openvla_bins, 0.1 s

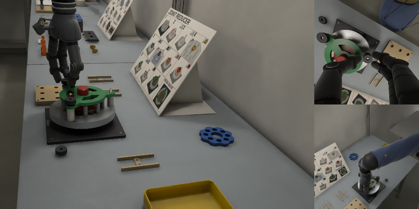R -253 -77 932, -8 91 41, -66 -36 66, 28, tips 0 -26 177, 15 24 179, -15 24 178. Base. Camera 450, 8 -91 -41

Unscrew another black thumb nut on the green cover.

128 128 128 125 162 143 47 128 128 128 128 128 128 128 128 128 128 128 128
